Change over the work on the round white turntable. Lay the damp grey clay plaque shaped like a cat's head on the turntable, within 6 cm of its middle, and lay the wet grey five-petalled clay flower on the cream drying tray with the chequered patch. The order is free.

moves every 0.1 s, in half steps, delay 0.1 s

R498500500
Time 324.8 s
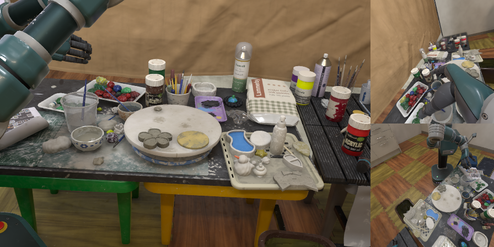C529 R421586500504556583600493500096t515488623i521606624m504606625r487607622l472604602e461527436

R498504500
R498518500e500518500
R498536500e500536500
R500550500e502548502
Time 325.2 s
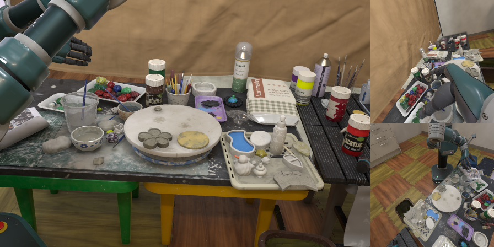C529 R420590500504556582600493500096t515488623i521606624m504606625r487607622l472604602e461531436

R500550500e501548504
R498546500e500544502
R498542498e500544500
R498538500e500540498
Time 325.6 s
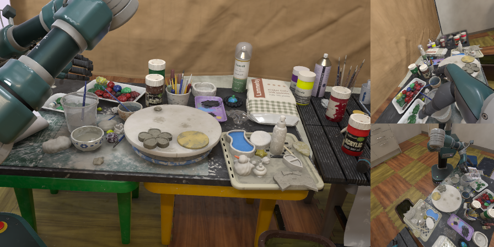C529 R421600500504556583600493500096t515488623i521606624m504606625r487607622l472604602e461540437

R498526500e503534492
hold
hold
hold
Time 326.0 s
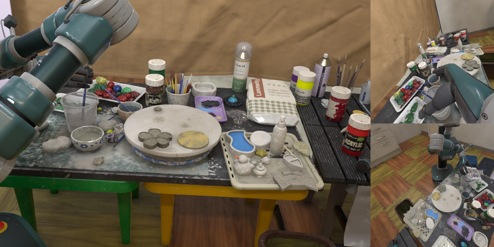C529 R420603500504556583600493500096t515488623i521606624m504606625r487607622l472604602e461544435

hold
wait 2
Ri501500500r500495501
Rm501500500r500472499l501485506
Ri502500500m502500500r501440477l505454502
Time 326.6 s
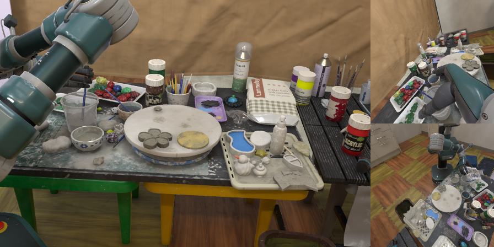C529 R420603500504556583600493500096t515488623i522605624m504606625r487597623l472601604e461545436

Rr502442452l507437477
Rr505468448l506454454
Rl504483460
Rr500500489l501499481
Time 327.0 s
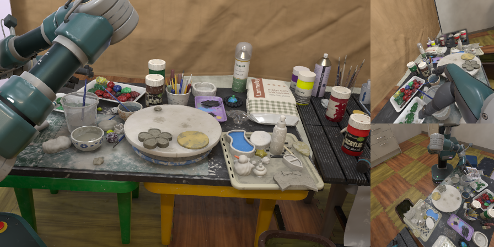C529 R420603500504556583600493500096t515488623i523606624m506606625r490540569l478538567e461545436

Rl500501494
R505500497500502500500r500500499l501500496
R520504491498506502500e498482484
R543508482497514504500t500501500i501499500m500499500e504476472
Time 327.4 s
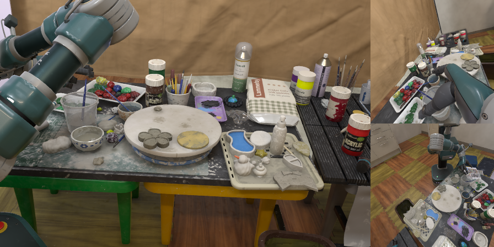C529 R422604499505557582600494498096t515488623i523606624m506606625r490540566l479539560e461543434

R569512472495522503500e523488465
R591518463493528505500t500502501i500499501m500498500e545506458
R604520457491532507500e556512450
R610520454491536509500t500502501i500499501m500498500e555512442
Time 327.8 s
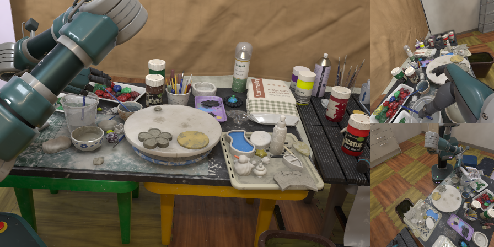C529 R441607492518561577598497480096t515490624i524604625m506605625r490540566l479539560e469543425

R614520455491536509500e538492435
R614522455491536509500i500498501m500498500e532492436
R614520457491536507500t500501500e538506439
R614522457491536507500m501500500e543522442
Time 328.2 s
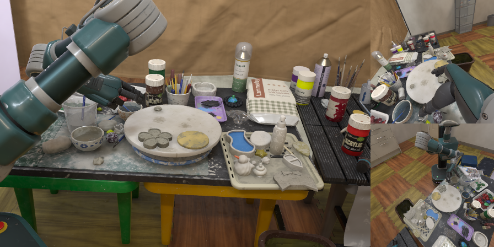C529 R465612482533567567590501455096t515491624i524602626m506603625r490540566l479539560e477543412

R614520455491536507500t500506501i500499500m500497500r500500499l500500499e541524443
R614520455491536509500t500502500i500501500m500499500r499500500l500501500e534524447
R616520457491538509500t500504501i500499500m500498500r499500500
R616520457491536507500t500509501i500496501m500496500r500500498l500500498
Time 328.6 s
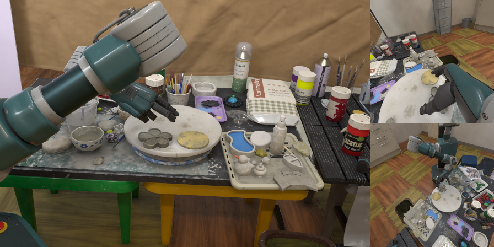C529 R490617472544573552575502434092t515495625i524602625m506601625r489540566l479539560e485548400

R614520455491536507500t500499500i500497500m500498500r501500500l500499500
R614522455491536507500t500504500i500498500m500497500l501500500
R616520457491536507500t500496499i500500499m501500500l500500501
R616520457491536507500m500499500e514524488
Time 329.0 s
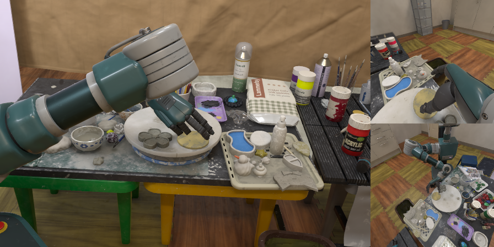C529 R515622462551579534555501417084t515499625i524598626m506598625r490540566l479539559e490554393

R616520455491536507500t500497499i500499499e512526498
R616520455491536507500t499500500i500499500e511528506
R618520455491536507500t500507501i500497501m500496500r500500499l501500499e512532516
R613518459493534505500t500502500i500498500m500499500r499500500l501500500
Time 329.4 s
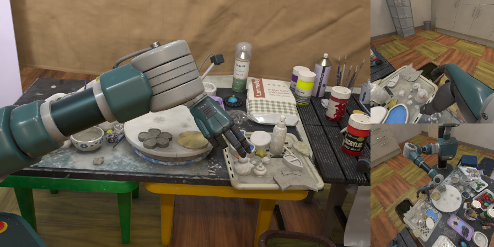C529 R540627452552584515532498405084t515498625i524597625m506597625r490540566l479539559e492560394

R603516463493532505500t500507500i500495500m500497500r500500499l500500499
R586512468493526503500t500498499i500500499m500500501r500500501l500500501e512552528
R562508477496518501500i500501500m500499500e511546524
R539506484498512502500t500496500m500501500
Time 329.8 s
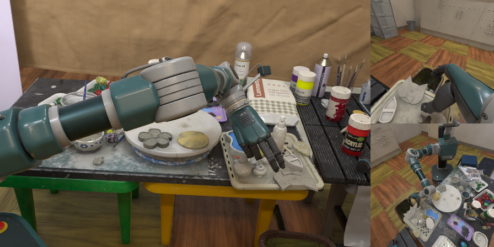C529 R559630444550586501513494401080t515500624i524595625m506595626r490540566l479539560e495569399

R515500496498506500500
R502498500
hold
hold
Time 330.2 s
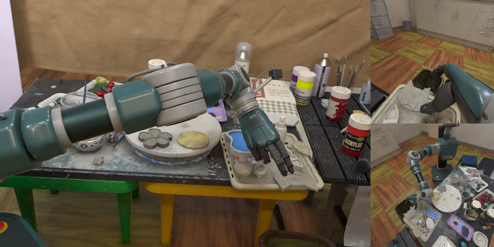C529 R561631444550586499510493401082t515498625i524595625m506596625r490540566l479539560e495570400

hold
hold
R498496502
R496496501
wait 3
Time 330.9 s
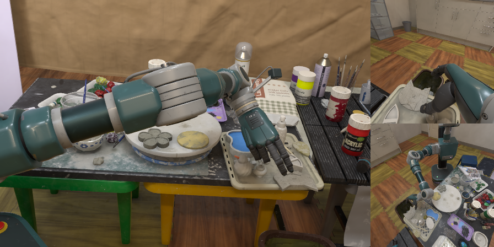C529 R561630444550586499510493401082t515498625i524595625m506596625r490540566l479539560e495570400

R512508504499500504500t500501500i500499500m500499500
R525520508499500508500t500506501i500496501m500497500r500500499l500500499
R540536514498500512500t500503500i500498500m500498500
R550544516500502514500t500509501i500495501m500495500r500500498l500500498
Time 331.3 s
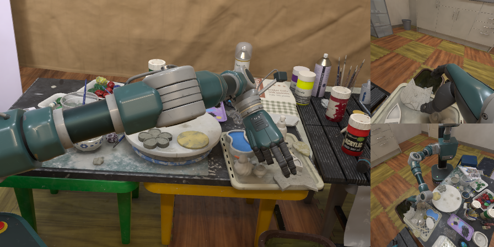C529 R566635445546589499510493401076t515502625i524592626m506593625r490540566l479539559e494574406

R545548513500502512500t500499500i500501500m500499500r500500501l501500500
R531546509499500506500t500497500m500501500r500500501l500500501
R517540505t500495499i500503499l500500501
R508532501
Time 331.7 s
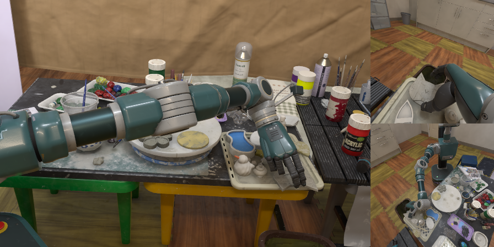C529 R573645448540592498510493401077t515501625i524593626m506593625r490540566l479539560e492587418

R502522498500500500500
R498514500
R498510500
hold
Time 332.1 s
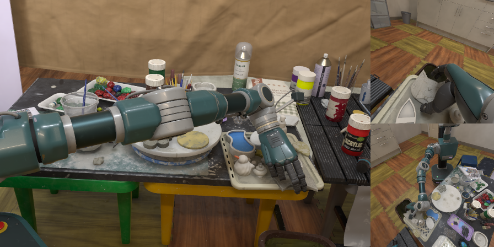C529 R573647448540592499510494401079t515500624i524594625m506593625r490540566l478539560e491589419

hold
R496504501t500501500i500499500
R493500503t500505501i500497501m500498500r500500499l500500499
R493498503t500510501i500495501m500495500r500500497l501500497
Rt500512500i500494500m500494499
